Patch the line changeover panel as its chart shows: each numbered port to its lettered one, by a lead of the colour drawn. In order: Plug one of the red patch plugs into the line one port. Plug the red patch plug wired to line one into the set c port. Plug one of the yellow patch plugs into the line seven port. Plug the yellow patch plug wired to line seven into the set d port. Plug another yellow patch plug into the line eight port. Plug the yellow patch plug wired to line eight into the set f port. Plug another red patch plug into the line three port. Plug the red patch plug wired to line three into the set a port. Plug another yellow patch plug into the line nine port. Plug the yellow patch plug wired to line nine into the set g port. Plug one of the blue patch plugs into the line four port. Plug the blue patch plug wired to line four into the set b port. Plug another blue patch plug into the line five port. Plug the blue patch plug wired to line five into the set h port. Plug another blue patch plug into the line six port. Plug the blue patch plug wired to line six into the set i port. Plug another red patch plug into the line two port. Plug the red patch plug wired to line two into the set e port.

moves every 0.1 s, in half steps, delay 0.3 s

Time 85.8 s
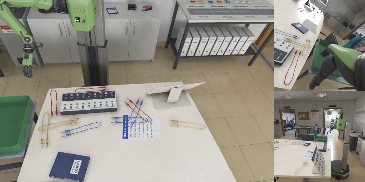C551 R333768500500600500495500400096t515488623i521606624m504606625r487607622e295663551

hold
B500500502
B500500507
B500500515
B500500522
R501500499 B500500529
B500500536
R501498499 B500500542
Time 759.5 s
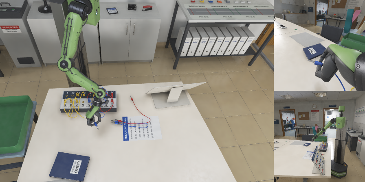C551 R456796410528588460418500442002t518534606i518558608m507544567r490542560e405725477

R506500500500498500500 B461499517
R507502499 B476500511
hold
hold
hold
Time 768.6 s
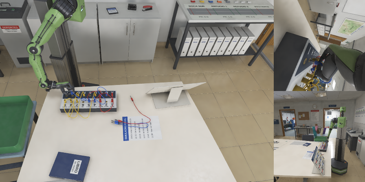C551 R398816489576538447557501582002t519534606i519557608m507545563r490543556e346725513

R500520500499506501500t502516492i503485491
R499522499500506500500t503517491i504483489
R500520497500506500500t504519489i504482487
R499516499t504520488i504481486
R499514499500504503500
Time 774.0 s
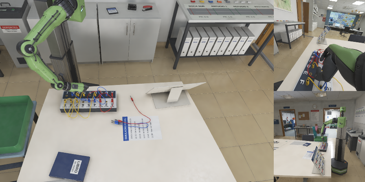C551 R424792483513589545599489494013t517527606i517567607m506543574r490540566e359692470

R544500465502568517500
R538494464500570511500
R532490467500570508500
R526484470498570504500
R519480474497564500500
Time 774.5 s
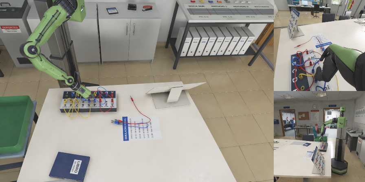C551 R439794472518589541577513437013t517527606i517567607m506543574r490540566e363693468

R511480479499554499500
R506484483497542497500
R503488489497530497500
R503492494499516499500
R501498499
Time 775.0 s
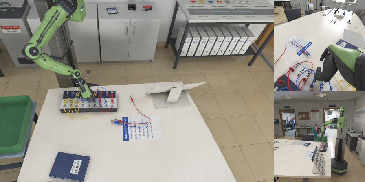C551 R446789464537590524526515405013t517527606i517567607m506543574r490540566e364696469

hold
hold
B501500500
B509500500
B524500500
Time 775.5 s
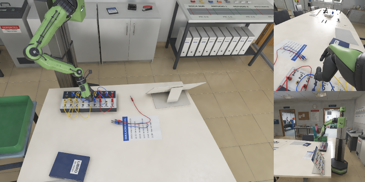C551 R446788462541590518513514402013t517527606i517567607m506543574r490540566e364698470

B539500497
B548499495
B551499495
B547499498
R493498501 B536499499
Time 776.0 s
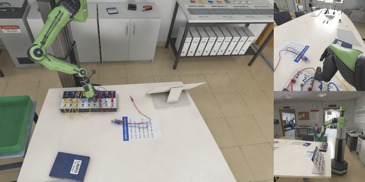C551 R456787461541589518514513402013t517527606i517567607m506543574r490540566e375698469

B520499500
hold
hold
hold
hold
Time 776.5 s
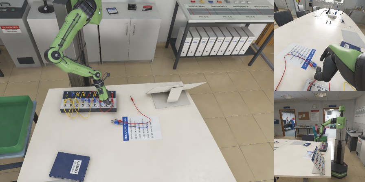C551 R477788458540590518512514402013t517527606i517567607m506543574r490540566e395698466

hold
hold
hold
hold
Rt501500500i500500501 B500500500
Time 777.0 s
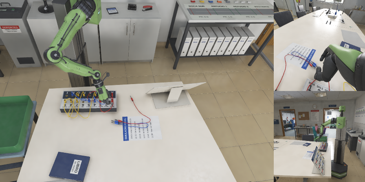C551 R477788458540590518513514402013t517527606i517567607m506543574r490540566e395698466

Rt513506503i499507504m500500502r500500502
Rt535523500i500532510m498512532r500499516
Rt546541490i502557502m497555551r497525547
Rt536554475i506564485m498600529r494576547
Rt508555467i508543480m500596494r493598517
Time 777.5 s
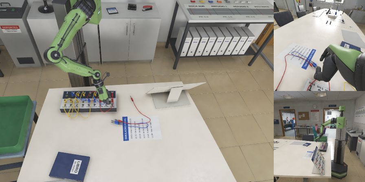C551 R477788458540590518513514402013t520528607i517568609m506543575r490540566e395698466

Rt490540474i508519486r496579483
Rt488520486i505504496m501511492r499528486
Rt493503500i503496504m500490508r500505495
Rt497492511i502488511m500447522r501478513
Rt491484517i502476519m501404496r504426510
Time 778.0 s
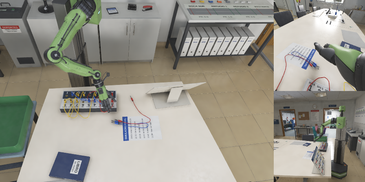C551 R477788458540590518513514402032t565598577i524641599m504648607r483633608e395698466

Rt481480516i502474517m501409454r507403473
Rt478485511m500447442r506428441
Rt485491504i500490504
Rt494498499
Rt499497500m500500493r500501494
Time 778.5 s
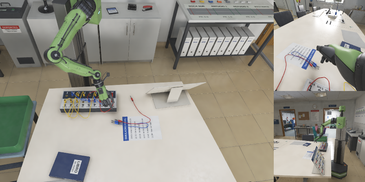C551 R477788458540590518513514402000t548588591i529619617m505552606r487564613e395698466

Rt500497501m500501495
R500508500t499497501e500508500
R500522500e500522500
R500536500e500536500
R500546500e497550506
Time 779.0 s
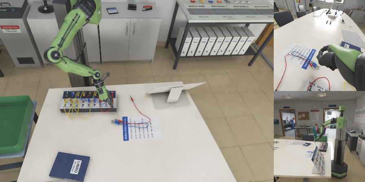C551 R477788458540590518513514402000t533579594i529610621m506540565r490537559e395698466

R501550501e495556510
R501546501e497550506
R500544500e500546503
R500540500e501540499
R500540500e501538499
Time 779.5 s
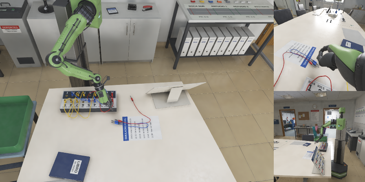C551 R477798458540590518513514402000t533578594i529610621m506540564r490538559e394709468

R500540500e500540500
R500538500e500538500
R500536500e502534496
R500528500e508520485
hold
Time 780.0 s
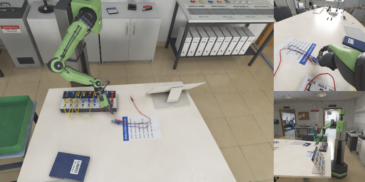C551 R477810458540590518513514402000t533578594i529610621m506540564r490538559e394721468

R501502501
hold
hold
hold
R500516500
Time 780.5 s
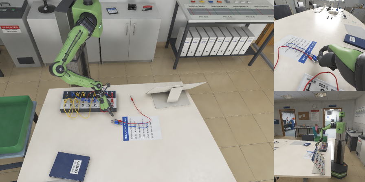C551 R477815458540590518513514402000t533578594i529610621m506540564r490538559e395726466

R500534500
R500554500
R501566501501500501500
R503562503
R503552500
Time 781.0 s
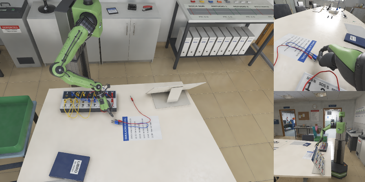C551 R477819458540590518513514402000t533578594i529610621m506540564r490538559e393731470

R502542496
R500532492500500500500
R501516480499500499500
R502506470i500499501
R504502466496502498500i500500501
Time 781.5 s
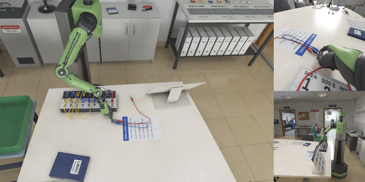C551 R477835458540590519513515402000t533578594i529610621m506540564r490538559e393747483

R504502466496502498500
R505502465496500498500
R507502466497500497500
R508502468497502497500
R510502466496502498500
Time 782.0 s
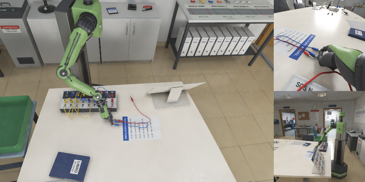C551 R478837451541590516512512402000t533578594i529610622m506540564r490538559e396749482

R512502466496500498500
R514502468496500498500
R516502471496502498500
R521502472496502498500
R522502474496500498500
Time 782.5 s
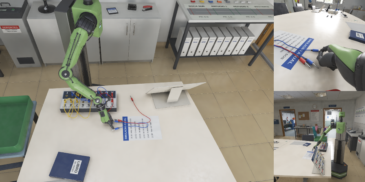C551 R480838442543589513512508401000t533578594i529610622m506540564r490538559e400750481

R523502475496500498500
R525500477496502498500
R526496481497502497500
R517486489
R506472495497500500500
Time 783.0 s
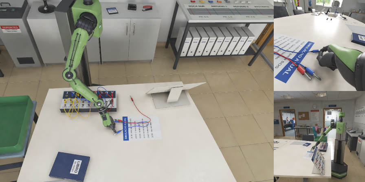C551 R485839434545589509512504401000t533578594i529610622m506540564r490538559e407753482

R497460500
R496456504
R494460505
R496470504500500500500
R497484503
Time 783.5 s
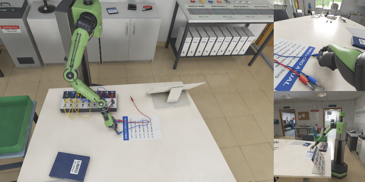C551 R489833432546589506511502401000t533578594i529610622m506540564r490538559e407751479

hold
hold
hold
R509488486491496505500
R518476472483492514500
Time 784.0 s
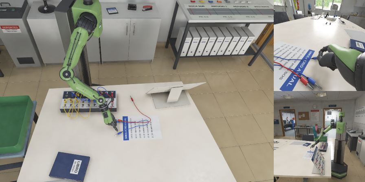C551 R488827433546589506511501401000t533578594i529610622m506540564r490538559e404745475

R522466463474488525500
R525462460469484534500
R522464463469482540500
R517468468472482546500
R511468476474482549500
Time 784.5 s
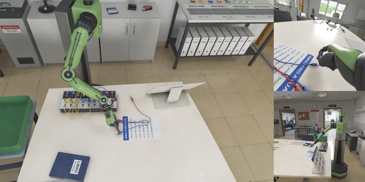C551 R491821426533594495519488402000t533578594i529610622m506540564r490538559e407744473

R509466480479482550500
R509464486484484550500
R509462489489484549500
R507460490492486544500
R506462492495488538500
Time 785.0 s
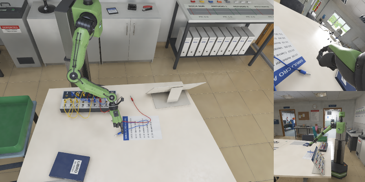C551 R493812418493596475543480412000t533578594i529610622m506540564r490538559e417746472

R506470495496490528500
R503478497499494520500
R501488499500496511500
R500496500
hold
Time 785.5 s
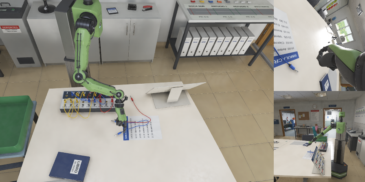C551 R494803415464587467557493418000t533578594i529610622m506540564r490538559e427748472

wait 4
R500500500
hold
hold
hold
Rt500493508i498500500
Rt497472524i493499501m500501503r500501501
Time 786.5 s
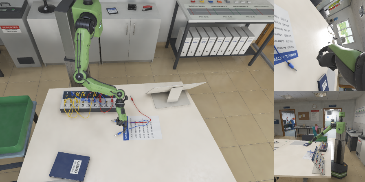C551 R494802415461586466558494419000t533578594i529610622m506540564r490538559e428748472

Rt490436532i491497502m500502507r500501504
Rt487431523i491496502m501501507r500501505
Rt486439505i493496501m501501506r500501505
Rt491465495m500502504r500502504
hold
Rt498493498
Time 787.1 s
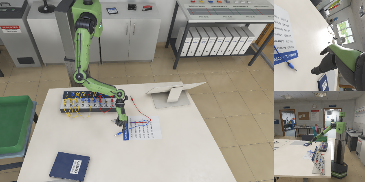C551 R494802415462586466558494419046t522513628i518607624m506542571r490539563e428748472

hold
hold
hold
R500502500
R500510500e500512500
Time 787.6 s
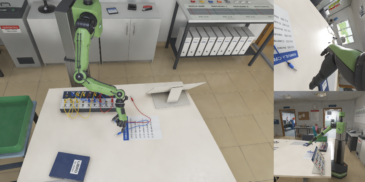C551 R494802415461586466558494419072t515488623i515605624m506544574r490540566e428748472

R501526501e500528500
R501540501e500540500
R501550501e501546501
R500554500e503548503
R500550500e501546501
R501546501e501544501
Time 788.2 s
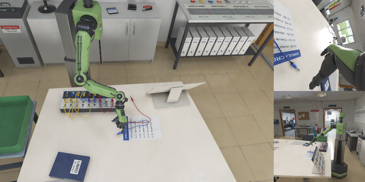C551 R494809415462586466559494419072t515488623i515605624m506544574r490540566e428753472

R501544501e500544500
R501544501e500544500
R500538500e499542499
R500524500e499532496
hold
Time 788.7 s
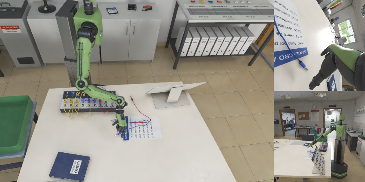C551 R494822415462586467559495419072t515488623i515605624m506544574r490540566e428766473

hold
hold
hold
hold
hold
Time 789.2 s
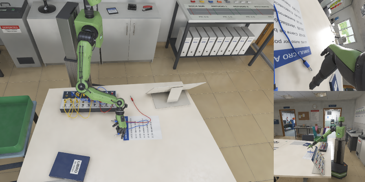C551 R494827415462586466558494419072t515488623i515605624m506544574r490540566e428772472

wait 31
Rt500506502i500488502
Rt500512501i500482497
Rt500511501
Rt500510499i500488486
Rt500509495i501489486
Rt500511488i501489488
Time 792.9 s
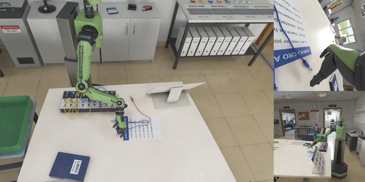C551 R494827415461586466558494419055t515496625i515589624m506544574r490540566e428772472

Rt500512483i501490495
Rt501510487i501491499
Rt501511493i500495500
Rt501511498i500496500
Rt500502499i500499499
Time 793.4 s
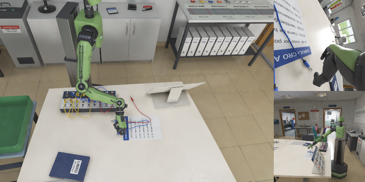C551 R494827415461586466558494419029t516514610i517572607m506544574r490540566e428772472

Rt500504498i501493497m500500498r500500498
Rt500499500i500499500m501500500r500499500
Rt501503500m500500501r500500501
Rt500501500i500500501m500500501r500500501
Rt500508498i501492497m500500498r500501498
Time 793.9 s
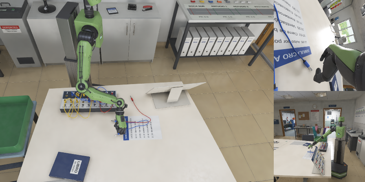C551 R494827415461586466558494419015t517524606i518565606m506543573r490540565e428772472

Rt500501500i500499500m500501500r500500499
Rt500501501i499503501m500500501r500500501
Rt500498501i499505502r500500501
Rr500500501
hold
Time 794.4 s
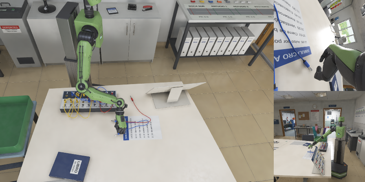C551 R494827415461586466558494419010t517528605i518563606m506544573r490540565e428772472

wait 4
R499514501501502499500
R500526503506504497500
R501532504506504497500
R501530504506502497500
R501526504504500499500
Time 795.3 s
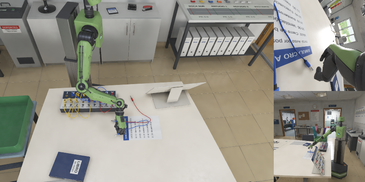C551 R494829415462587468558495418013t517527606i517566608m506543574r490540566e428773473

R501524504504498499500
R504522504
R505520506504500499500
R504520504504500499500
R503518503
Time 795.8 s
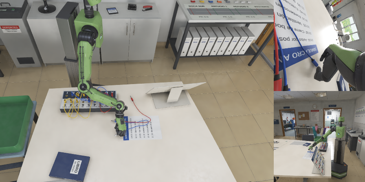C551 R494837416463589472557498418013t517527606i517566608m506543574r490540566e430776476

R503510500
hold
R501502501500500500500
hold
Rt500504500i500496500
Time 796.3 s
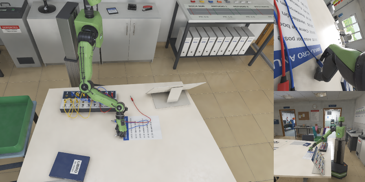C551 R495841417464590474557500418012t517527606i517566607m506543574r490540566e432777477

hold
Rt501504500i501495500
Rt501503500i501496500
Ri500496500
Rt500502500i500496501
Rt500502500i500496501
Rt500499500i500500501
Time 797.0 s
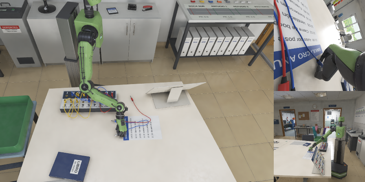C551 R496841417464590474557500418006t518532606i518562607m506543574r490540566e433777477

R497502500t500501499i500498499m500500498r500500498
Rt501503498i501497498m500500497r500500497
Rm500500497
Rt500504498i501496498m500500497r500500497
Rt500504499m500500497r500500497
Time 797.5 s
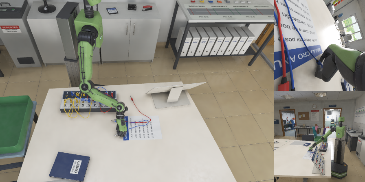C551 R496840417464590474557500418004t518532606i518559608m506543574r490540566e433777477

Rt500503499i500497499m500500497
Rt500501500i500498500m500500497r500500497
R500498500t500502499i500497499m500500497r500501498
R500486500499500501500t500503499i501496499r500501498
R500472500496500501500t500504498m500501498r500501498
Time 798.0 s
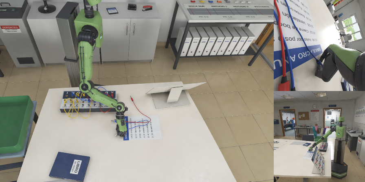C551 R495841417464590474557500418002t518534606i519559607m506543569r490540561e432777477

R504458502494500500500i501495498m500501498r500501498
R508450506494500500500t500505498m500501498
R521446513496500498500m500501498r500501499
R532442519496498498500
R537438525497496497500
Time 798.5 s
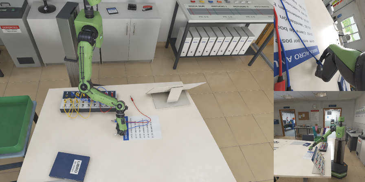C551 R496835417463589472557498418002t518534606i519558608m506544565r490542558e431776476

R539434530497496494500
R539428530496494493500
R536426529496494493500
R533424529496496493500
R530422529496496493500
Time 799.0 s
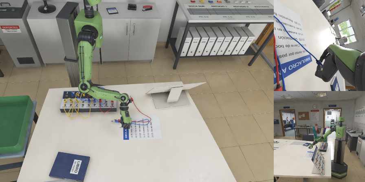C551 R504819423467589468559493419003t518534606i519558608m506545563r490543557e433774474

R529420528495494491500
R525420526493494490500
R522420526493494490500
R519418523492494488500
R518416522491494487500
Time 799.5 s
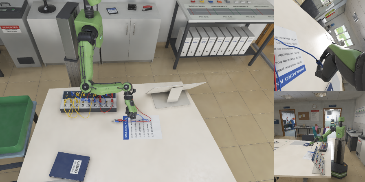C551 R513798431475589462562484423003t518534606i519558608m506545563r490543557e436771472

R515416519491494487500
R514416517491494487500
R511416517491496487500
R508414514489496486500
R505414511488494484500
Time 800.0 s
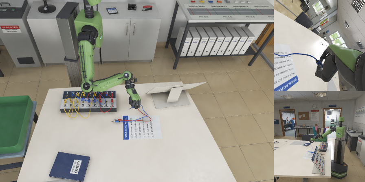C551 R519775436488588453564471429003t517534606i519558608m506545563r490543557e440766468

R504414510488496484500
R503414509486496483500
R500414506486496483500
R497414506485496484500
R494414505485496484500
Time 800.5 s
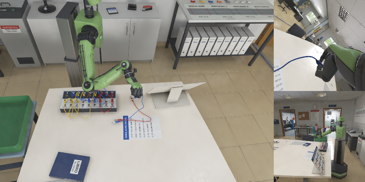C551 R521751440503583444562455436003t517534606i519558608m506545563r490543557e443759464

R491414503486498483500t502504499r500501499
R489414500486498483500
R487414501485498484500
R483416499485500484500
R482420498485500484500
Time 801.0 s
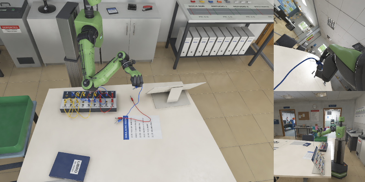C551 R521727441517573434555437445003t517534606i519558608m506545563r490543556e445750460

R482428498486500485500
R482434498488500487500
R483444499489500488500
R484452501489500491500
R486462500492500494500
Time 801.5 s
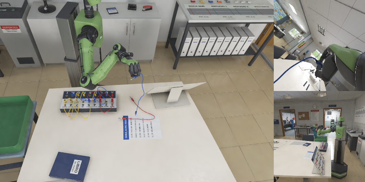C551 R517704440528560425545423455003t518533607i519558607m506545563r490544556e443740456

R489470500495500494500
R494484500
R497494500499500499500
hold
hold
